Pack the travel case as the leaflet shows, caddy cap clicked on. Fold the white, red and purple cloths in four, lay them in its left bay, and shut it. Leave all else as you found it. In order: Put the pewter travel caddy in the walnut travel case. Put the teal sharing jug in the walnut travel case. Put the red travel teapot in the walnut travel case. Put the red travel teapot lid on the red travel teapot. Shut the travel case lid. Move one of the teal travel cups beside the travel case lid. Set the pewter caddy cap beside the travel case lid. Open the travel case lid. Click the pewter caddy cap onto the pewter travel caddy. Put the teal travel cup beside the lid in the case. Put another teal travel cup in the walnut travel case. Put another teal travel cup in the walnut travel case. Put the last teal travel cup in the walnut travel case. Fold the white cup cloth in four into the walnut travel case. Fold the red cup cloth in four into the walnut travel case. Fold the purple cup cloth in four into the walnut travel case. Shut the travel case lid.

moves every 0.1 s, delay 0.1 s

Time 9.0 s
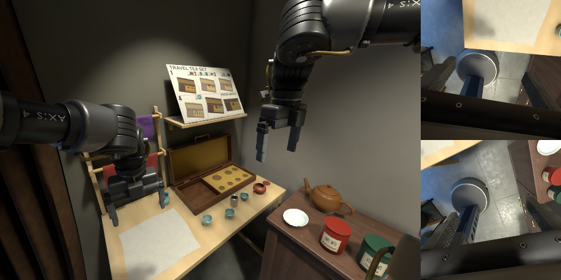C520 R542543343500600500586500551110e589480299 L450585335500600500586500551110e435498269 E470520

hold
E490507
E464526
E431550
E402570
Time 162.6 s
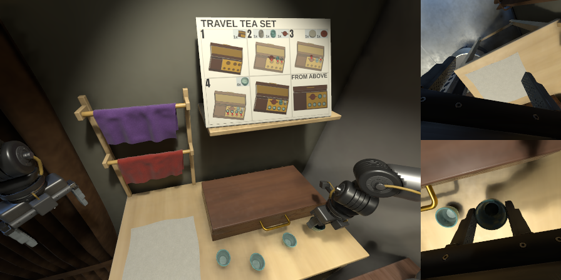C535 R599650326496599515597500523047e649559285 L398605305500600500545500589110e361514260 E486535

R500523495
R500521495
R501514497
hold
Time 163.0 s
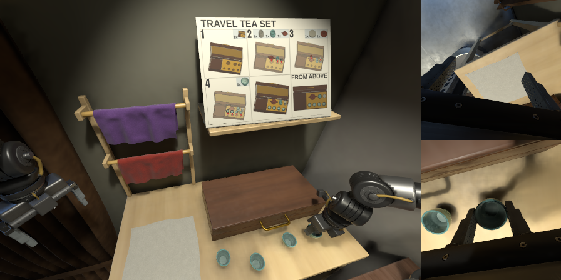C535 R599660324496599515597500523047e649562286 L398605305500600500545500589110e361514260 E486535

R500500500
hold
hold
R500501500
R500503500
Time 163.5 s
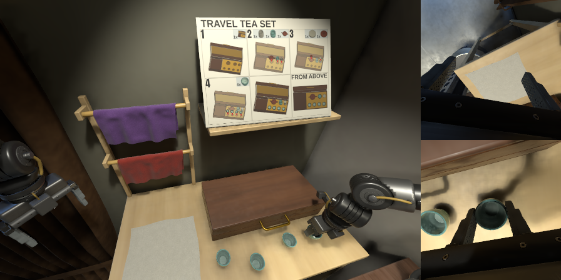C535 R599660324496599515597500523047e649562286 L398605305500600500545500589110e361514260 E486535

R499504500
R500505499
R500505499
R500504500
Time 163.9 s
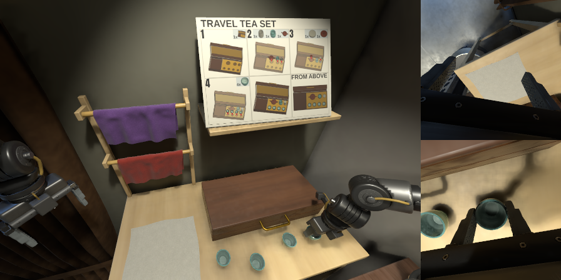C535 R599662323496599515597500523047e649563286 L398605305500600500545500589110e361514260 E486535

hold
R500501500
hold
hold
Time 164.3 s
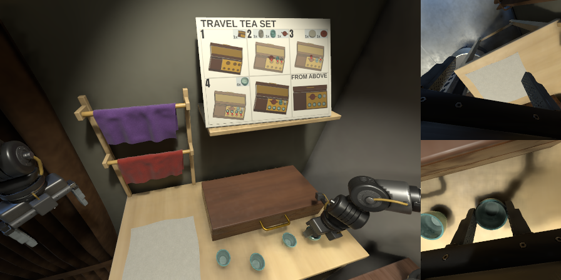C535 R599663324496599515597500523047e648563286 L398605305500600500545500589110e361514260 E486535

hold
R500499500500500500517
hold
hold
hold
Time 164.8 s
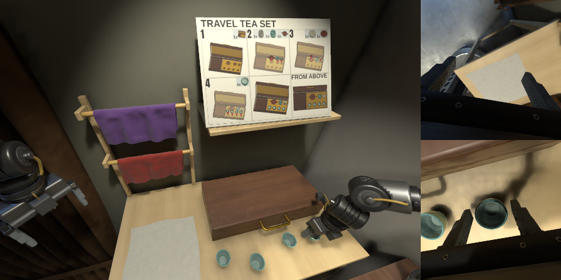C535 R599663324496599515597500523064e648563286 L398605305500600500545500589110e361514260 E486535

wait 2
R500488498
R500476496
R501469496
R500468498
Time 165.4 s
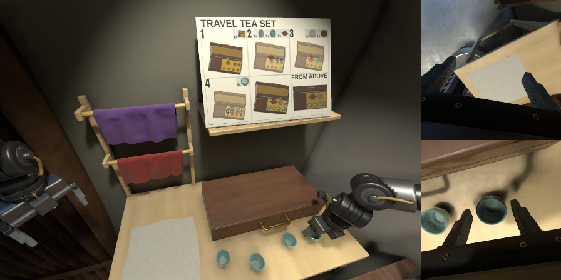C535 R599658323496599515597500523064e649561284 L398605305500600500545500589110e361514260 E486535

R495465508502500500500
R488463520505500501500
R484461527507500501500
R483463529507500502500
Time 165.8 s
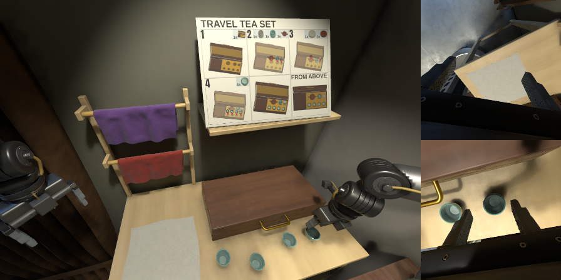C535 R597644326495598519597500523064e650558284 L398605305500600500545500589110e361514260 E486535

R478475534509500502500
R473488540510500502500
R469495546511500502500
R469496548511500503500
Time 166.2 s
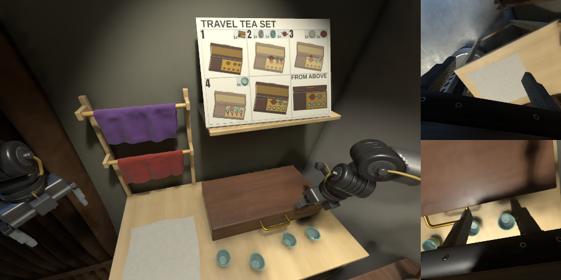C535 R588633340493595531597500523064e646559292 L398605305500600500545500589110e361514261 E486535

R469496546511500503500e481509529
R469496545511500502500e480506530
R469495545511500502500e478508529
R470496544511500503500
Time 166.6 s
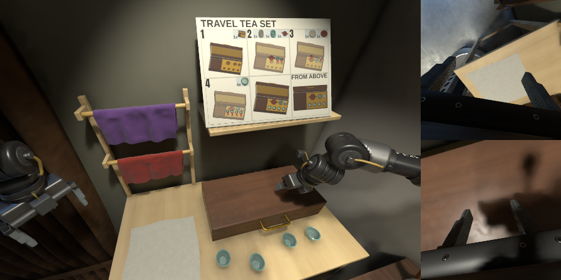C535 R576631358489589544597500523064e638563305 L398605305500600500545500589110e361514260 E486535

R473500543511500503500
R477504541511500502500
R480506539510500502500
R480507539510500502500
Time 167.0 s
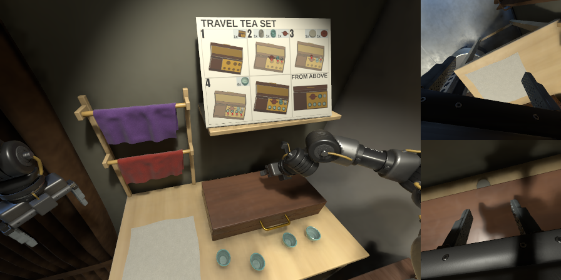C535 R564631376486581557597500523064e630568313 L398605305500600500545500589110e362514260 E486535

R479506540510500502500
R481507537509500502500e486514510
R487511527e486509509
R495515515499500500500e490507507
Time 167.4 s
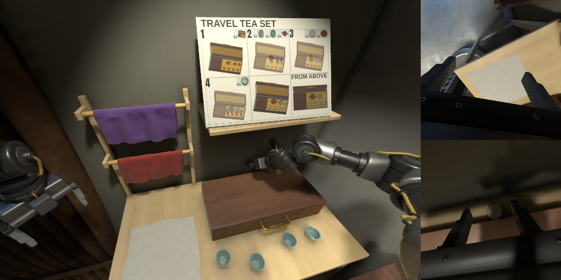C535 R556634392484573566597500523064e624575318 L398605305500600500545500589110e362514260 E486535

R499517508496500499500e489506507
R499517506495500499500
R499517506495500499500
R499517506494500499500
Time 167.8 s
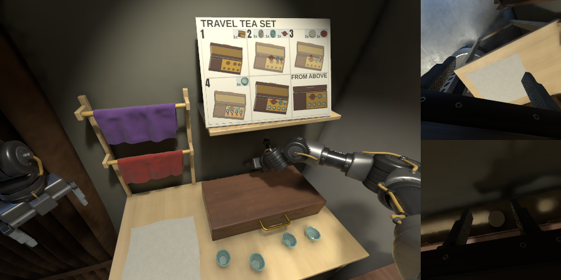C535 R554640397485575564597500523064e619577322 L398605305500600500545500589110e361514260 E486535

R500516504492500498500
R500515501490500497500
R500514499489500497500
R500513499489500497500
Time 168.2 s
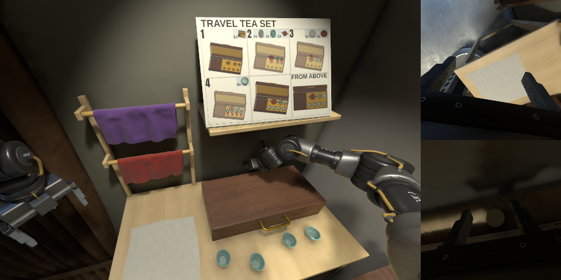C535 R554647399487582555597500523064e613578325 L398605305500600500545500589110e361514260 E486535

R500513499489500497500
R500513499489501497500
R500513498489500497500
R501512498488500497500
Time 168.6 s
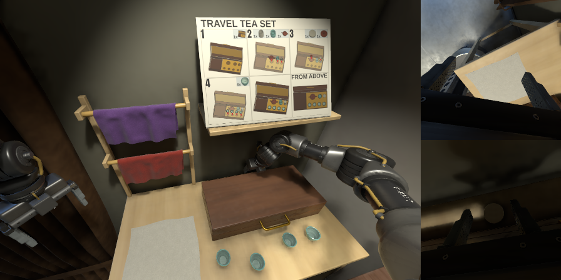C535 R554652398490590542597500523064e606578330 L398605305500600500545500589110e361514260 E486535

R501511498488500497500
R500510498488500497500
R500510497488500497500
R500509497489500497500
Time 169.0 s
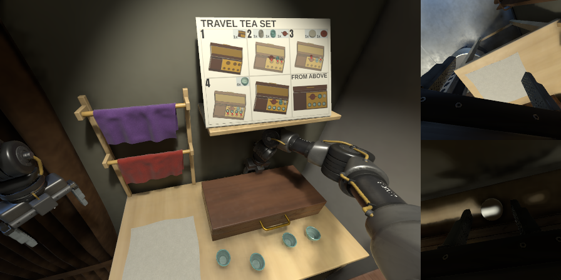C535 R554657398494596526597500523064e596578335 L398605305500600500545500589110e361514260 E486535

R500505498493500498500
R500502499
hold
hold
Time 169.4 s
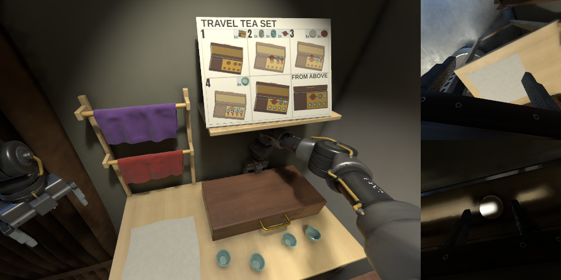C535 R554660397497599515597500523064e589577337 L398605305500600500545500589110e362514260 E486535

R500503500499500500500
R500507500497500500500
R500509499497500499500
R500508499497500499500
